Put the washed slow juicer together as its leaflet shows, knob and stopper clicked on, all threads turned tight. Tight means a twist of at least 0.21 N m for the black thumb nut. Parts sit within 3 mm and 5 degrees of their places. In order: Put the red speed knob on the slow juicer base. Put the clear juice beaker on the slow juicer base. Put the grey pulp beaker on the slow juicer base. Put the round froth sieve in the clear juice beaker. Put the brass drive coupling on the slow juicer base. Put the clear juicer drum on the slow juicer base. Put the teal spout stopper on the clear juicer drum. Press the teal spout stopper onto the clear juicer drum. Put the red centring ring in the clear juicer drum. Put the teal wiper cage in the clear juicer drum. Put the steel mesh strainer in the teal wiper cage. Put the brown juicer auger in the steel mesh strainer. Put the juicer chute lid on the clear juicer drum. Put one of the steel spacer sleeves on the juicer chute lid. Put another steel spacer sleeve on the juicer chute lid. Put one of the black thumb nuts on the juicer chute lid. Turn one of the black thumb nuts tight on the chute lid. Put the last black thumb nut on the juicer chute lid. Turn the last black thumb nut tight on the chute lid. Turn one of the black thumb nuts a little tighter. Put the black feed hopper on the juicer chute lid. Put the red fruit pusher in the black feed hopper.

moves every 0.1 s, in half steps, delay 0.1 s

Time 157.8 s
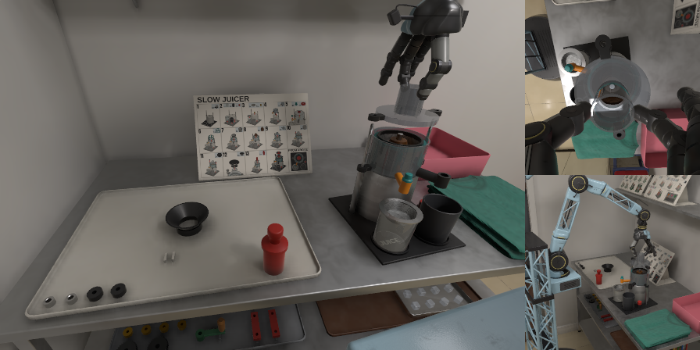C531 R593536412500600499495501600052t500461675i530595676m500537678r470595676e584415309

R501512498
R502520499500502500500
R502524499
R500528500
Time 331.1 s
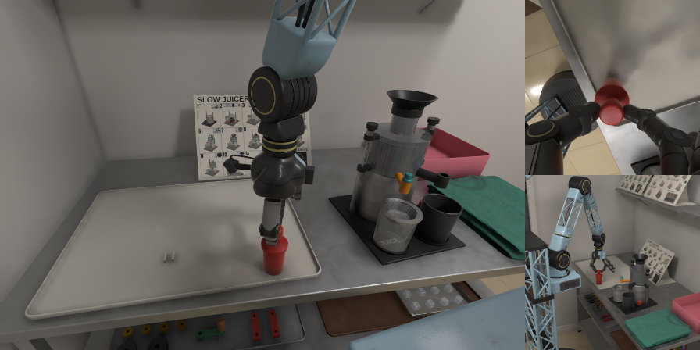C531 R511597356500600499524501597027t500472675i530619662m500523677r470616665e546424318

Ri500492506r500495503
Ri500492506r500495503
R500496500i500492505m500481493r500492505
R500484500i500494504r500492505
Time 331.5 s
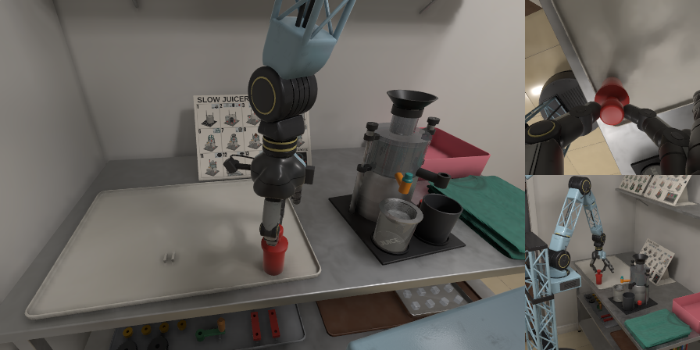C531 R511597356500600499524501597027t500473675i530611668m500523678r470609669e546424318

R502472501
R510460506i500497502r500496502
R520450513
R534434524i500499501r500498501
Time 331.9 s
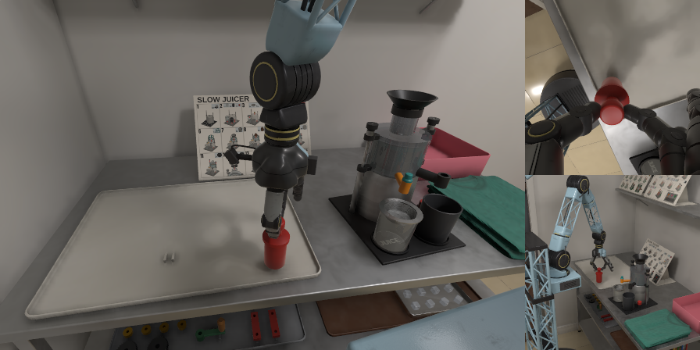C531 R513591357500600499524501597027t500473675i530605672m500523678r470601674e549422315

R546420531r500497501
R553412535i500501499
R556410538i500503498r500497501
R557408540r500497501
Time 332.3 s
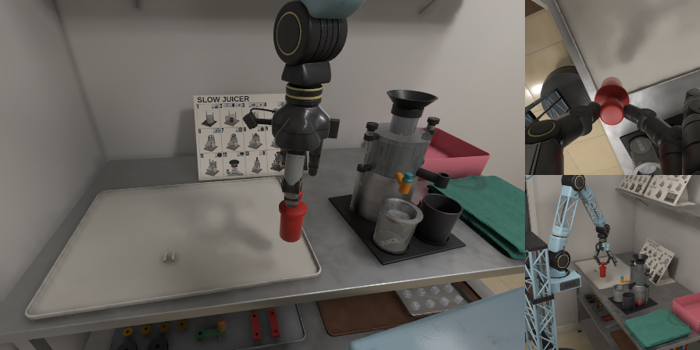C531 R522575363499600500524501597027t500473675i530603673m500523678r470598675e561416306

R557408540
R559410540
R557410540
R557410540
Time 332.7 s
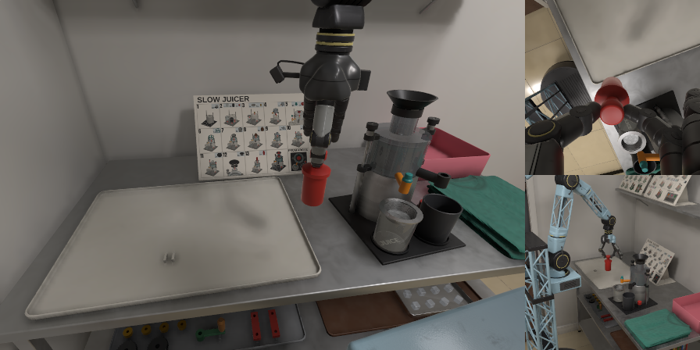C531 R533557371499600500524501597027t500473675i530605672m500523678r470595676e572411295

R559410540
R561412541
R562414543
R562414543
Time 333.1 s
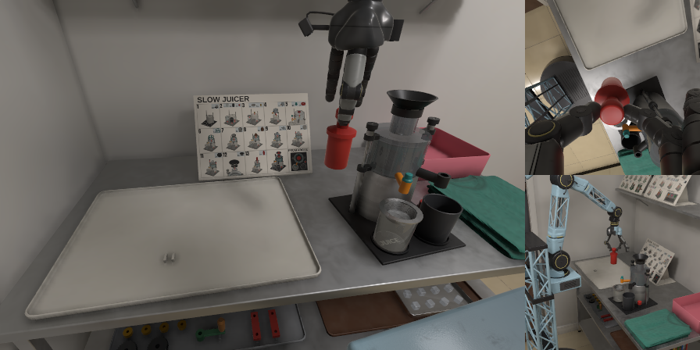C531 R545538379499600499524501597027t500473675i530605672m500523678r470595676e578409287

R562416545
R565418546
R569422547
R572426549
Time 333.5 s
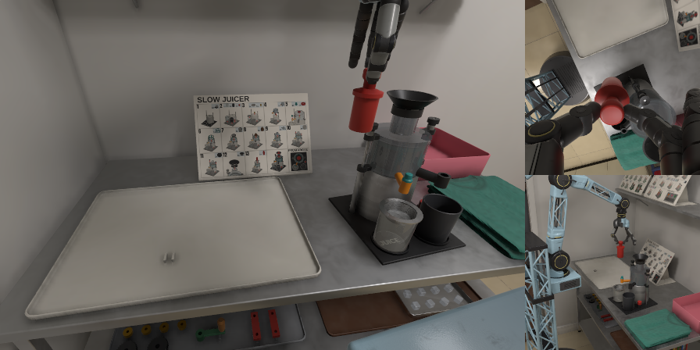C531 R558521388499600499524501597027t500473675i530605672m500523678r470595676e581409284

R574432550
R578440555
R583452558
R587468559
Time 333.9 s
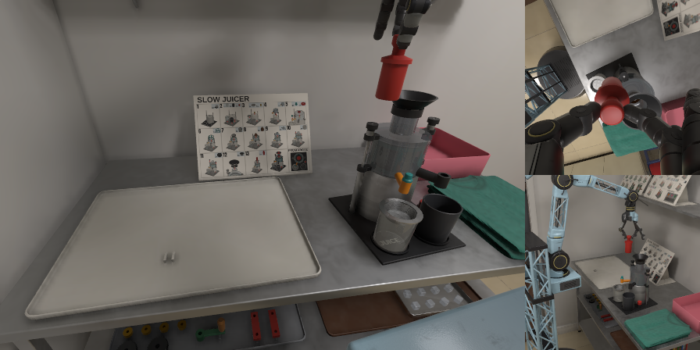C531 R574508399499600499524501597027t500473675i530605672m500523678r470595676e582409286

R582482556
R572494549
R554498539
R536504525
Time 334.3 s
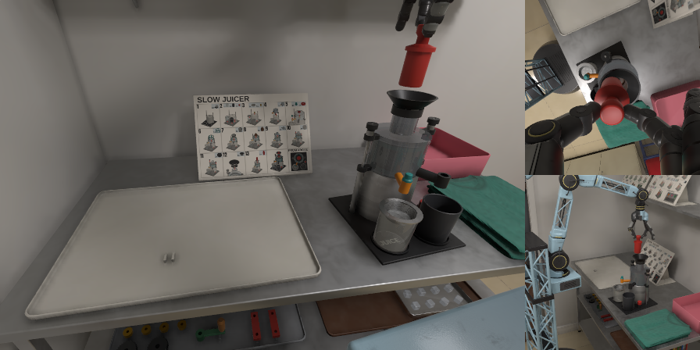C531 R589505409499600499524501597027t500473675i530605672m500523678r470595676e583411296

R523510514
R510516506
R502518501
hold
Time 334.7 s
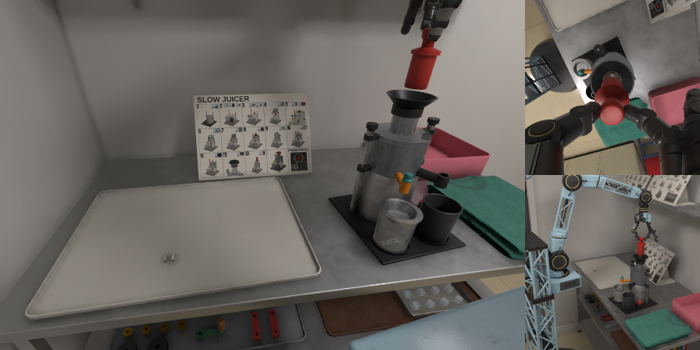C531 R594507412500600499524501597027t500473675i530605672m500523678r470595676e583412300

R498504499
hold
hold
R498508499502500499500
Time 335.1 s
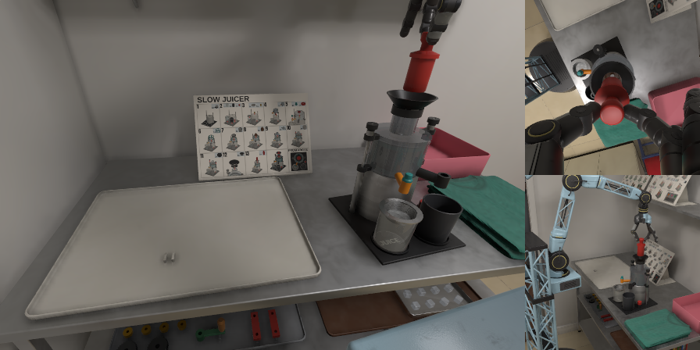C531 R593508412500600499524501597027t500473675i530605672m500523678r470595676e583412300

R498516499503500497500
R498526499
R498532499
R500542500
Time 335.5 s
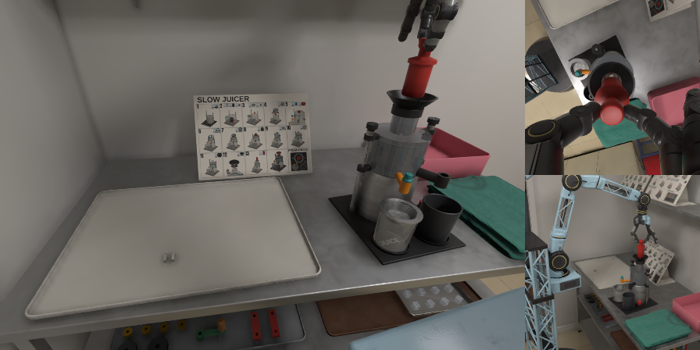C531 R593512412501600501524499597027t500473675i530605672m500523678r470595676e583412300

R500546500
R500550500
R500552500
R500552500
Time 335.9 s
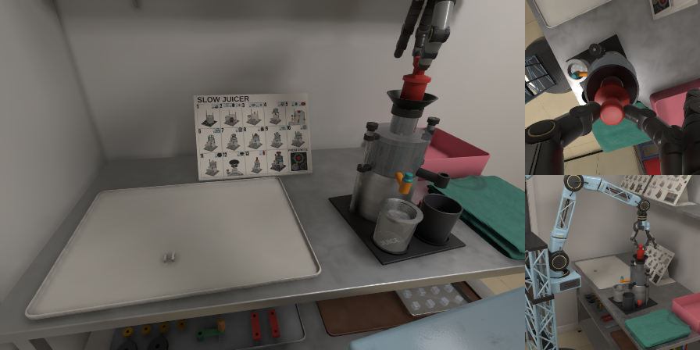C531 R593522412501600500524499597027t500473675i530605672m500523678r470595676e582412303

R500550500
R499544498
R502538499
R502528499
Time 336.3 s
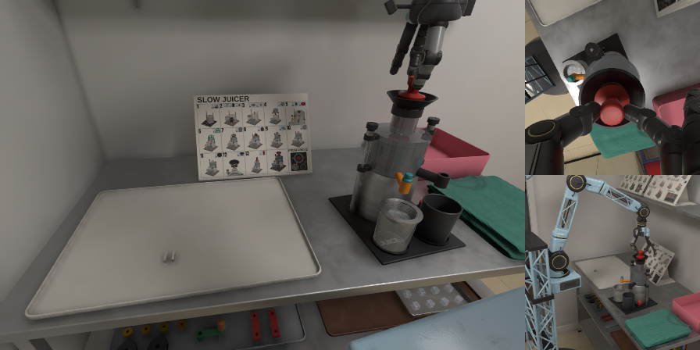C531 R593532412501600500524499597027t500473675i530605672m500523678r470595676e582414307

R500518500
R500508500
R500502500
hold
hold
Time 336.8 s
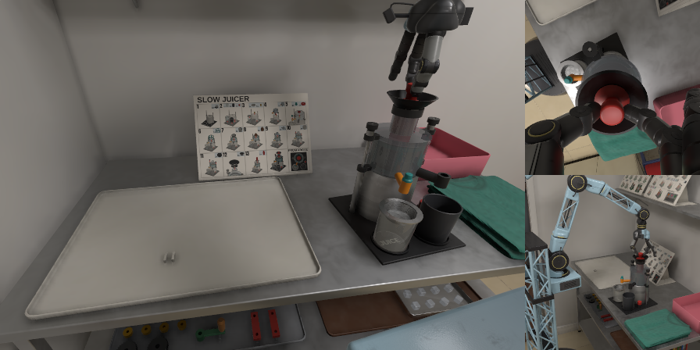C531 R593535412501600501524499597027t500473675i530605672m500523678r470595676e582414308

Rt500507498i500501499m500490497
R500500500t500499500i500501500m500499500
Ri500501500m500501500
Rt500499500
Rm500501500
Rt500499500
Rt500496500m500504500
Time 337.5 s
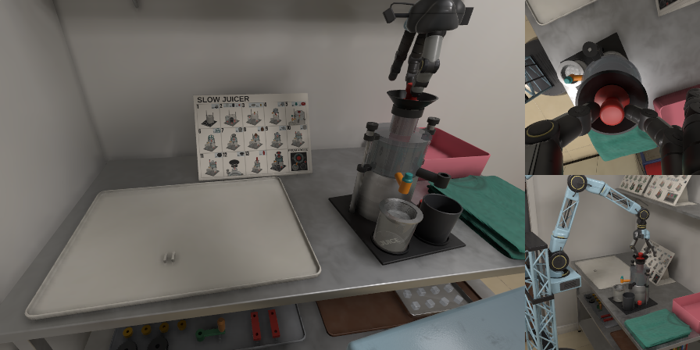C531 R593535412501600501524499597031t500471676i530604673m500526678r470595676e582414308

R500496500t500497500m500502500
R500482500t500494500i500506496m500506500r500508496
R500462500t500492500i500508495m500508500r500519490
R499438498t500492500i500514490m500509500r500520488
R499426490i500509493r500516489
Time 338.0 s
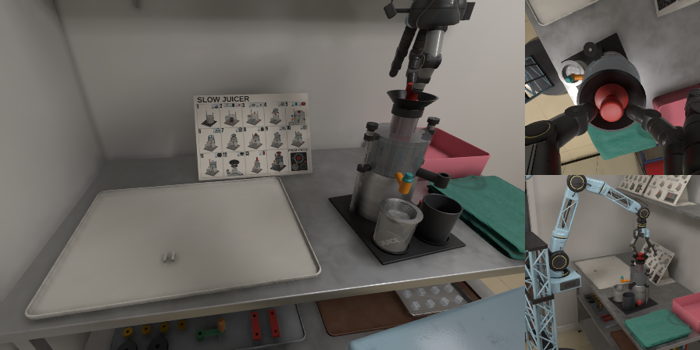C531 R593532412501600501524499597042t500466676i530608670m500531678r470604672e582414307

R499432473i500507495r500511491
R497452453i500507494r500509493
R496474441i500508493m500501500r500506495
R496492441
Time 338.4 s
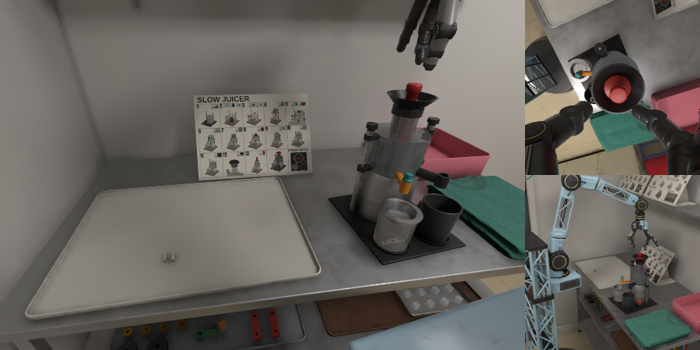C531 R593519407501600501524499597054t500460676i530619662m500537678r470622660e583411297

R497500453
R500500471r500503497
R500500485
hold
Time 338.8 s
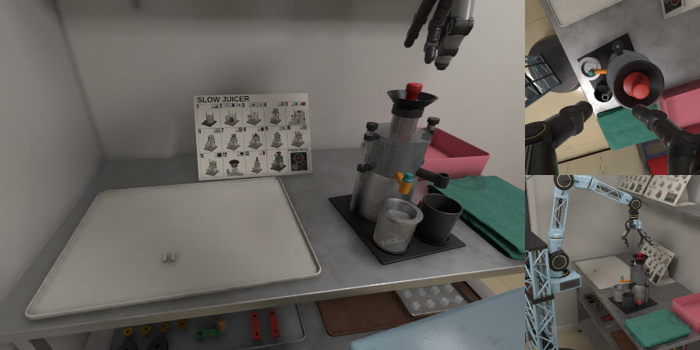C531 R592518397501600501524499597054t500460676i530624657m500538678r470621660e584409288

hold
hold
hold
hold
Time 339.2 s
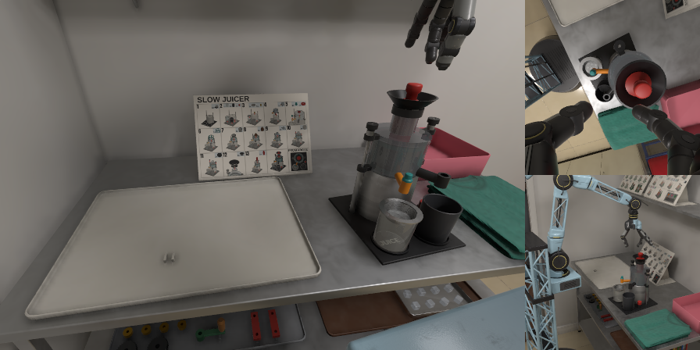C531 R592518397501600501524499597054t500460676i530624657m500538678r470622659e584409287

hold
hold
hold
hold
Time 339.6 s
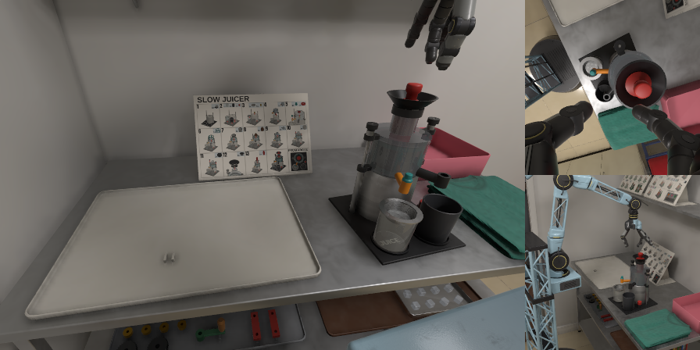C531 R592518397501600501524499597054t500460676i530624657m500538678r470622659e584409287

hold
hold
hold
hold
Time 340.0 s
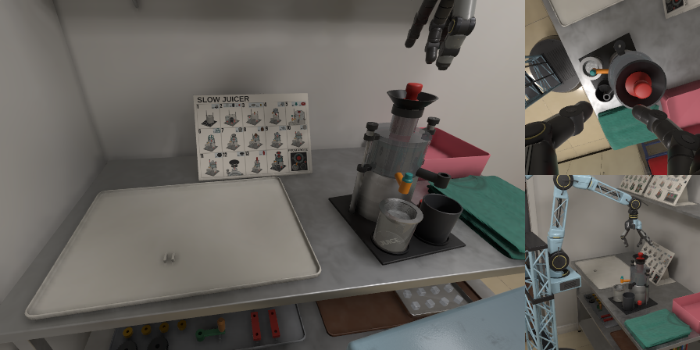C531 R592518397501600501524499597054t500460676i530624657m500538678r470622659e584409287

done
